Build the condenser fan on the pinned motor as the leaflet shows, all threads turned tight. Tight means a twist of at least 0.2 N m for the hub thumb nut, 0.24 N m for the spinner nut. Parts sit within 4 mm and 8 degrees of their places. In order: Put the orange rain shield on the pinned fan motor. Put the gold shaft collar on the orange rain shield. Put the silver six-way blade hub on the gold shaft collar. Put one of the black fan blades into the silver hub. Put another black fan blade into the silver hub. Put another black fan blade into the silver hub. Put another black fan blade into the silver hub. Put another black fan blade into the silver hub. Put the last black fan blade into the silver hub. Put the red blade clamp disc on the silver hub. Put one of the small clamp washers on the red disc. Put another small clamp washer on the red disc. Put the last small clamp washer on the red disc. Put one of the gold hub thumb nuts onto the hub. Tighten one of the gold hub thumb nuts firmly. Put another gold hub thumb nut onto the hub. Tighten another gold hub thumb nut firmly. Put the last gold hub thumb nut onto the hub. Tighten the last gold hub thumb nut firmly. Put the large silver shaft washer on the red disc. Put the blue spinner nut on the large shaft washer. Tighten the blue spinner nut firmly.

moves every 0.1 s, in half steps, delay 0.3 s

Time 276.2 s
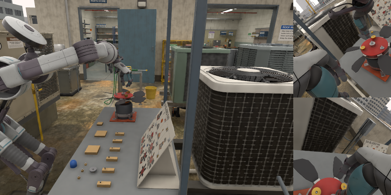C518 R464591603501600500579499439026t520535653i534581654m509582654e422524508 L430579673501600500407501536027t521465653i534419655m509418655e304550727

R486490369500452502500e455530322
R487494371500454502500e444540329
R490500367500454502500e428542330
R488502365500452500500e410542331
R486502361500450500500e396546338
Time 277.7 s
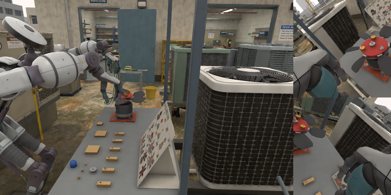C518 R455589499501600500583500556027t521534653i534582655m509582654e362549396 L430579673501600500407501536027t521465653i534419655m509418655e305550727

R488518363500450502500
R488518363500452502500
R488520363498454504500
R488522363498462504500
R489520377498470504500
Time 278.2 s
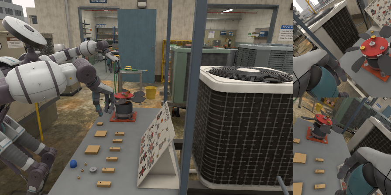C518 R452593464501600501551499586027t521534653i534582655m509582654e344557388 L431579673501600500407501536027t521465653i534419655m509418655e305550727

R494512421498482504500
hold
hold
R502500504
hold
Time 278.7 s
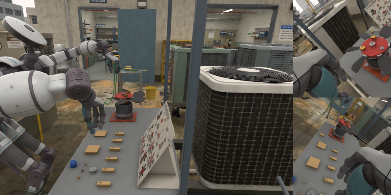C518 R449597433501600501524498597027t521534653i534582655m509582654e339560387 L431579673501600500407501536027t521465653i534419655m509418655e305550727

R499504490
R496510450500496500500
R492518413500492500500
R492520417
R494516447 L502498496t500503500i500497500m500498500
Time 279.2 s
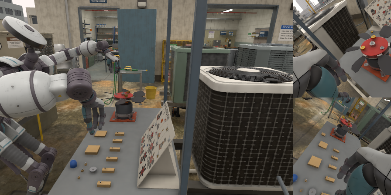C518 R449597433500600500523500597027t521534653i534582655m509582654e340559387 L431579673501600500407501536027t521465653i534419655m509418655e305550727

R498508478 L509492489
L520488475
L540492445e559476490
Re500494500 L560500416500498500500e583474484
L574512395500496502500e604468478
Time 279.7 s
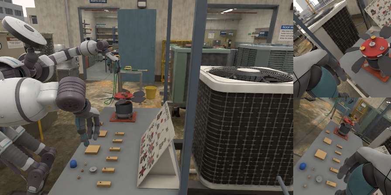C518 R447601417500600501520499598027t521534653i534582655m509582654e338560387 L431578672501600500407501536030t521467653i534417655m509417655e305549727

R502500498 L578518389500494500500e606458470
L576526389500494500500e609456462
L576526391500492498500e608458456
L576528391500490498500e608458448
L576532391500490498500e609466442
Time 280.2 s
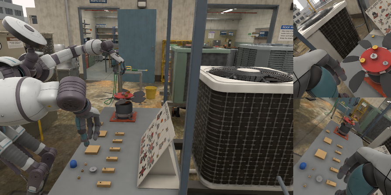C518 R448601417500600500520500598027t521534653i534582655m509582654e338560387 L446579652500600500406500534032t521468653i534416655m509416655e327541723

L576534391500492498500e609472434
L576536393500490498500e608478428
L576538393500490498500e604482423
L576538393500490496500e602490417
L576540393500490496500e599494411
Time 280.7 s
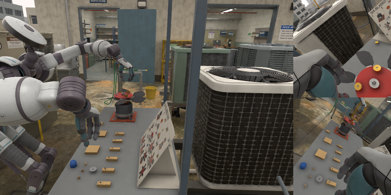C518 R448601417500600500520500598027t521534653i534582655m509582654e338560387 L466587624499600500404499527032t521468653i534416655m509416655e355531709

L576544395500490498500e595502407
L576544395500492498500e589504402
L574548397500492498500e584512400
L574550399500490498500e580518394
L574552399500490498500e574524391
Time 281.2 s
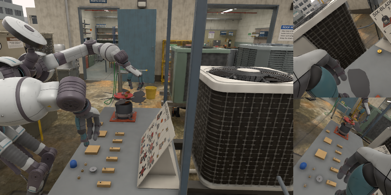C518 R448601418500600500520500598027t521534653i534582655m509582654e338560387 L485597597500600500402499518032t521468653i534416655m509416655e382529687

L573556401500490496500e568530389
L571560403500490496500e562538386
L571566405500490496500e557544382
L569570407500492498500e551552379
L567578413500492498500e541560383
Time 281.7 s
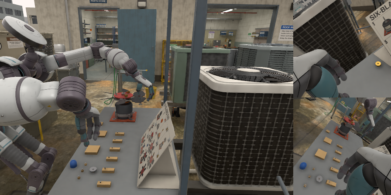C518 R448601418500600500520500598027t521534653i534582655m509582654e338559387 L504610570499600500401499511032t521468653i534416655m509416655e403534659

L560588422500494496500e534568388
L549594437500496496500e523568405
L533594456
L520574479500498496500
L510546497
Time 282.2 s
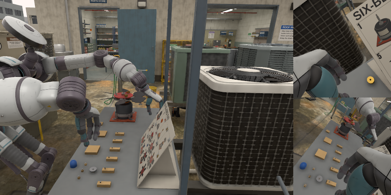C518 R448601417500600500520500598027t521534653i534582655m509582654e338559387 L521629547499600499400499504032t521468653i534416655m509416655e415549629

L504520506
L502506506
hold
hold
hold
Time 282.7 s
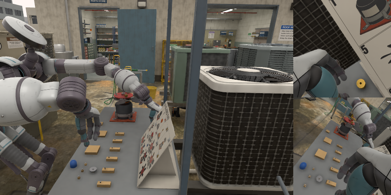C518 R448601418500600500520500598027t521534653i534582655m509582654e338560387 L525645541500600499400500503032t521468653i534416655m509416655e417561619

hold
R500498500
hold
hold
hold
L501504488
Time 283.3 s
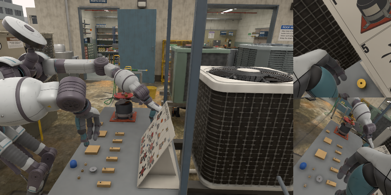C518 R448601417500600500520500598027t521534653i534582655m509582654e338560387 L525645541500600499400500503032t521468653i534416655m509416655e417561619

L502510472
R500500500 L502518450502500500500e502514448
L502524440e503528438
L500532450e502546452
L500540474e498556478
L501536492e497546492
